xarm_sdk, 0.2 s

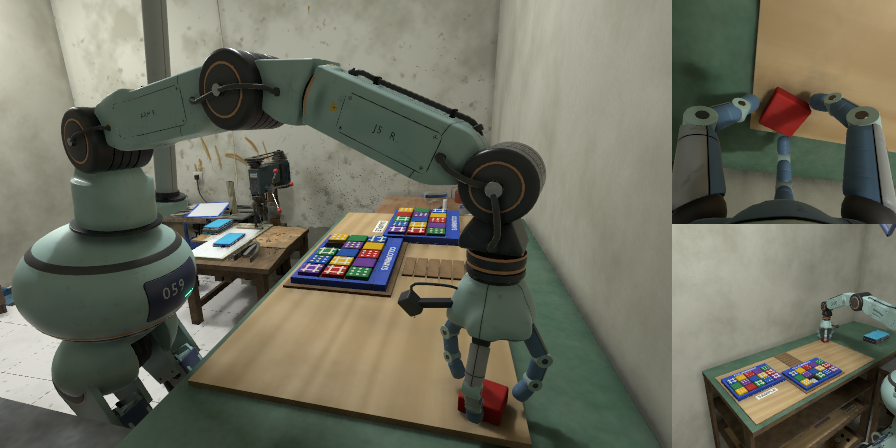R 652 -187 38, -1 0 -100, 31 95 0, 66, tips 0 -40 146, 35 21 147, -36 21 147. Base. Camera 599 -594 366, -27 92 -29, 96 27 -5
arm.set_servo_cartesian([652.2, -187.0, 38.2, -180.0, -0.4, 162.0])
arm.set_gripper_position(392)
arm.move_thumb(0.0, -40.0, 146.3)
arm.move_index(35.5, 20.5, 146.8)
arm.move_middle(-35.8, 20.5, 147.2)
base.move(0.0, 0.0, 0.0)

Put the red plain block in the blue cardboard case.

arm.set_servo_cartesian([652.1, -187.0, 36.4, -180.0, -0.4, 162.0])
arm.move_thumb(0.0, -39.5, 146.3)
arm.move_index(35.9, 20.3, 146.6)
arm.move_middle(-35.3, 21.2, 147.0)
